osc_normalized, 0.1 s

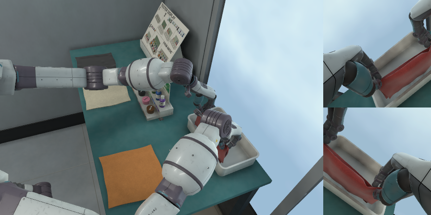R 951 -206 144, 0 0 -100, 99 16 0, 5, tips 19 49 152, 31 72 155, 6 77 153. L 948 -8 166, 1 0 -100, -99 14 -1, 0, tips 23 -55 150, 29 -72 154, 6 -67 154. Base. Camera 457 -675 968, 28 65 -70, 93 -36 4

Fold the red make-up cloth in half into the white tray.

[0.004, -0.002, -0.034, 0.000, 0.000, 0.000, 1.00, 0.000, 0.000, 0.000, 0.000, 0.000, 0.000, 0.000, 0.000, 0.000, -0.003, -0.004, -0.037, 0.000, 0.000, 0.000, 1.00, 0.000, 0.000, 0.000, 0.000, 0.000, 0.000, 0.000, 0.000, 0.000, 0.000, 0.000, 0.000]
